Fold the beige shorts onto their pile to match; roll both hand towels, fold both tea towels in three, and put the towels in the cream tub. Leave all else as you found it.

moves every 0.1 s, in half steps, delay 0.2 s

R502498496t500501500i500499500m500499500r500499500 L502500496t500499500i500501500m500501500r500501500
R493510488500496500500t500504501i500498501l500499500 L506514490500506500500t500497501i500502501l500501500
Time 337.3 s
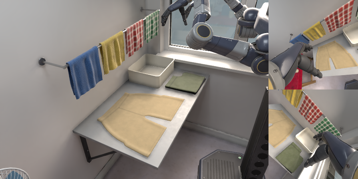C534 R598616645500600500404500527096t515488623i521606624m504606625r487607622l472604602e682615640 L547595549500600500596500473096t515512623i521394624m504394625r487393622l472396602e562589479

R476530475503492501500t500509502i500495501m500497500r500498500l500498501 L510536481500516500500t500492502i500504501m500503500r500501500e484530468
R465544467503490501500t500501500i500499500m500498500 L511550475500524500500e484528445
R463546464503490501500t500499500i500499500m500497500r500498500l500499501 L512554472500526500500t500497501r500502500l500502502e488524435
R463546464503488501500i500501500r500498500l500498501 L512554472502524499500t500502499i500499500m500501500r500503500e490530443
R467544466503488501500t500500501i500499500m500498500r500497500 L513552474502524499500t500503499i500499500r500501500l500499500e495528443
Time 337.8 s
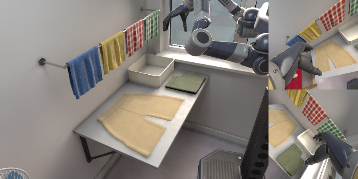C534 R592624640500600501402500521095t515493624i521602625m504604625r488604622l472603603e679619641 L548603546500600500592500460092t515505625i521399625m504397625r487394622l472397602e560594472

R468544468503490501500r500498500 L514552476500526500500i500501500m500502500r500502500l500501501e497528444
R467546466503490501500i500498500l500503499 L514552476500526500500t500499500i500501500m500501500r500501500l500499499e496540454
R464546465503488501500t500504501i500497501m500499500r500498500l500499501 L514554476500524500500t500496501m500501500r500503500l500503502e496552456
R464544465503488501500t500512503i500493502m500497501r500497500l500497502 L513554474500524500500t500489502i500503501m500503500r500504500l500503502
R465544467503490501500t500502501i500498501m500499500 L513552474499524498500t500497500i500502500m500501500
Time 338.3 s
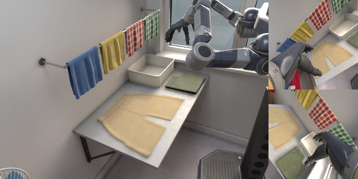C534 R582637631500600504401499510094t515492624i521601625m504602625r488601622l472602603e673626642 L551619539500600500580500439093t515507624i521399625m504398625r488398622l472398604e558603456

R465546467503490501500t500511502i500493501m500496500r500498500 L513552474501524497500t500490501i500506501m500503500r500503500l501503501
R467546466501488502500t500496499i500501499 L513554474502524499500t500503499i500502499m500503500
R467544466501488502500t500497498i500500499m500497500r500498500l500499501e471518498 L514554476500524500500t500495500i500503500r500502500l500501500
R465544467504488502500t500495498m500498500r500498500 L514552476500524500500t500487500i500507501m500506500r500502500
R465546467504490502500t500499499i500499500m500498500r500497500l500498501 L514552476500526500500t500499500i500502500m500502500r500503500l499498499e520550458
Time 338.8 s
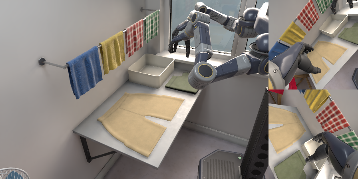C534 R571650623499600505400499499081t515500626i521595626m504597625r488598622l472598606e665633642 L554634533500600500563500423081t515499625i521404626m504402625r488402622l473405607e559619445

R465546467503490501500t500502500 L511554475500526500500t500494500i500505500m500504500
R465544467503490501500t500513502i500493501m500496500r500497500l501497501 L511552475500524500500t500509499i500496499m500501500r500501500l499498499
R465544467503488501500t500503500i500498500m500498500 L514552476500524500500t500504499i500497499r500502500
R467546466503488501500t500506500i500498500m500498500r500497500l500498501 L514554476500524500500t500505499i500498499m500501500r500501500l499499500
R467546466501490502500t500513500i500495500m500496500 L512554477500524500500t500499500i500501500r500502500
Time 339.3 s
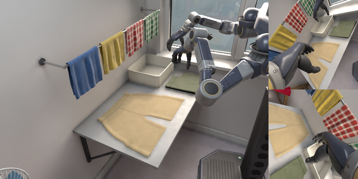C534 R561663614498600508401499489074t515504626i521592626m504593625r488594622l472595607e657638641 L558649527500600500543500410073t515494625i521407626m504407625r488405622l473408608e565633435

R465544467501490502500t500497500i500502500m500499500r500498500l500498501e467516491 L514552476500524500500t500490500i500506501m500504500r500503500l500499500
R466544469503488501500t500505500i500497500m500496500e467512491 L514552476500524500500t500497500i500503500m500501500
R466546469504488502500t500493499i500500499m500499500r500498500l500498501e465516488 L512554477500524500500t500490500i500507500m500503500r500503500l500502501
R465546467504490502500i500500499m500498500r500498500 L512554477500524500500t500502500i500499500m500501500
R465546467503490501500t500497499m500498500r500497500l500498501 L511552475500524500500t500503500i500501500l500502501e537532481
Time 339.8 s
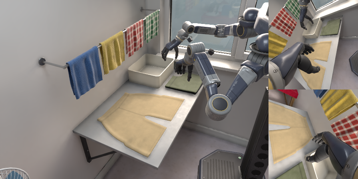C534 R550676605497599509403499477066t515509626i521590626m504590625r488591622l472592608e648643638 L561664521500600500520500402067t515491625i521410626m504409625r488409621l473408608e575647428

R466546469503488501500t501511499i500495500m500495499 L511552475500524500500m500502500r500502500e536526482
R466546469501488502500t500501500i500496500m500498500r500498500l500498501 L514552476500524500500i500499500m500501500r500501500
R467544466501490502500t500504500i500495500m500497500r500498500 L515552478500526500500i500499500r500503500l500502500
R465544467503490501500t499497500i500499500r500497500l500498500 L512554477500526500500t500490500i500505500m500502500r500503500
R466546469503488501500i500499500m500499500l500501500 L512554477500524500500t500498500i500503500m500504500l500502500
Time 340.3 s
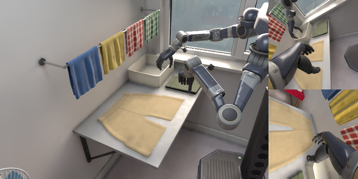C534 R540690596495599511406499467061t515510625i521586625m504586625r488588622l472589609e638648634 L564680514500600500497500400067t515493625i521411626m504411625r488411621l472410609e586657423

R466546469501488502500m500499500r500499500l500500499 L515552478500524500500t500501500i500499500m500501500r500502500l500502500
R466544469502490503500t500502500i500498500r500498500l500499499 L512552477500524500500t500493499i500504500m500504500r500502500
R466544469504490502500t501511499i500494500m500497500r500497500l500498499e461506476 L512554477500524500500t500499500i500504500r500503500l500502500e518508494
R466546469503488501500t500501500i500499500m500499500l499500499e459504473 L515554478500524500500m500504500
R466544469501488502500t501512499i500493500m500495500r500497500l499500498e461508469 L512552477498526501500t500497500r500503500l500503500
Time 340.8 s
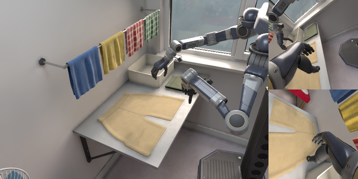C534 R530703588493599513410499457059t515510625i521584625m504584625r488585622l473584611e628653627 L567695508500600500473500404057t515487625i521415626m504415625r488415621l473414609e594664421

R466544469501490502500t500498500i500499500m500498500l499501498e462510466 L512552477498526501500t500489499i500503500m500503500l500502500
R466546469503490501500t500499500m500499500r500499500l499502498e460508463 L513552479500524500500t500496500m500502500r500503500l500503500
R466546469504488502500i500501500m500499500r500498500l500500499 L513552479500524500500t501489498i500509499m500506499l500501500
R466544469502488503500l500499500 L512552477500524500500t500506500i500501500m500502500
R477532476501492502500 L511538482500518500500i500499500
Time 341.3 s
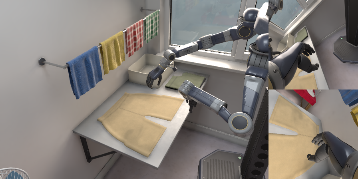C534 R519716579492599514415500448050t515515624i521580625m504581625r488581622l472583609e617654618 L570710502500600500451500413046t515481624i521420626m504419625r488419621l473418609e599666420

R492512491 L508516493
hold
Lt500501500
hold
hold
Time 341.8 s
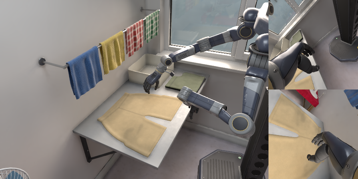C534 R515722575490598515418500443050t515514624i521579625m504579625r488580622l473582609e611656612 L571717499500600500442500419050t515486624i521421626m504421625r488420621l473418609e600667420

hold
R503498498
hold
hold
hold
R503502501 L502504499
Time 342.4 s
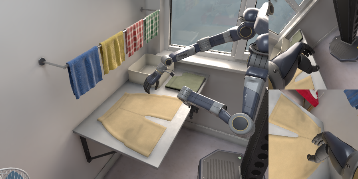C534 R515722575490598514417500444050t515514624i521579625m504579625r488580622l473582609e611656612 L571717499500600500442500419050t515486624i521421626m504421625r488420621l473418609e600667420

R503514501e497514499 L502516499e496514500
R502530499e497530499 L503532501e496532500
R502544499e496542498 L501542502e497542502
R503550501e499546494 L501550502e500546504
R503546501e500544496 L503546501e501544502
R503540501e498540497 L502540499e498540501
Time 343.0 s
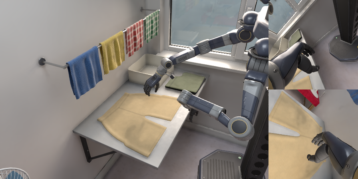C534 R515728575490598514417500444050t515514624i521579625m504579625r488580622l473582609e611662612 L571724499500600500442500419050t515486624i521421626m504421625r488420621l473418609e600673420

R504534500e497538499 L502536499e498538501
R504536500e498538497 L503538501e498538501
R503534501e496536498 L503534501e498536501
R502532499e496536498 L502532499e496536500
R502524499e497534502 L502526499e495534499
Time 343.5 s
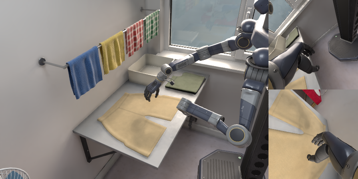C534 R515741575490598515417500444050t515514624i521579625m504579625r488580622l473582609e611673611 L571736499500600500442500419050t515486624i521421626m504421625r488420621l473418609e600684420

R503512501e497520502 Le495520499
hold
hold
hold
R502500499
